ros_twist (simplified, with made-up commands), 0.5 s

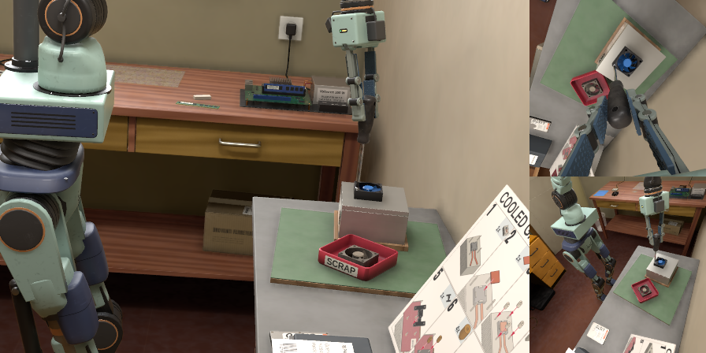R 595 -82 275, 16 -19 -97, 74 67 -1, 30. Base. Camera 226 -1705 708, 11 94 -34, 99 -8 8

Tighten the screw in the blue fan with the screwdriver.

twist: {linear: {x: 0.011, y: 0.001, z: 0.000}, angular: {x: -0.01, y: 0.00, z: -2.10}}
gripper: {position: 0.000}
cmd_vel: {linear: {x: 0.000, y: 0.000}, angular: {z: 0.000}}
